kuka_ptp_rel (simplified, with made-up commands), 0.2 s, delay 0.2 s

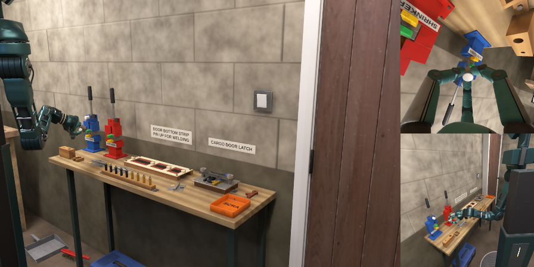R joints -105 13 102 -56 -83 -51, 79 533 173, 9 84 -53, -98 16 8, 15, tips 0 -14 152, 14 8 152, -15 9 152. Torso joints 762. Base. Camera 907 -1239 577, -8 97 -23, 100 8 -1

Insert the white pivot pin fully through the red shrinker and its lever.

PTP_REL {A1 -0.11, A2 -1.25, A3 -0.58, A4 -2.46, A5 -0.68, A6 9.47}
GRIP(15.1)
